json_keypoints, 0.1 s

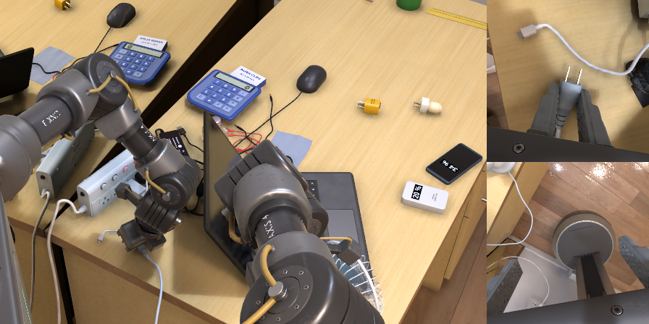R 456 39 417, 0 0 -100, 0 -100 0, 110. L 357 560 19, -14 43 -89, 95 31 0, 21. Camera 180 -559 1337, 24 68 -69, 95 -31 3
{"right": {"points": [456.0, 39.5, 536.6, 456.0, 104.5, 416.5, 455.9, -25.5, 416.6]}, "left": {"points": [373.4, 508.0, 125.6, 376.0, 566.2, 18.8, 337.2, 553.6, 18.8]}}

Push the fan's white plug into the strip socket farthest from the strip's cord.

{"right": {"points": [455.2, 40.3, 537.0, 455.2, 105.2, 417.0, 455.2, -24.8, 417.0]}, "left": {"points": [373.7, 504.5, 118.0, 365.5, 563.4, 13.3, 346.5, 557.2, 13.3]}}
